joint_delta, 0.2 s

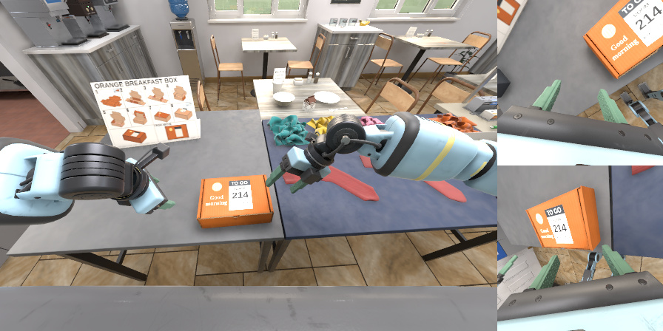R joints 103 46 -88 112 -81 63 -123, 444 -97 170, -3 50 -86, 9 -86 -50, 80. L joints 101 59 -82 140 62 -91 30, 409 232 187, 42 3 -91, -68 -65 -33, 70. Torso joints 452. Base. Head 0 48. Camera 165 0 565, 67 0 -74, 0 -100 0

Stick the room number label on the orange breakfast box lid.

R514538501500535517460500 L498501499499499501499500 B500500500 E501500
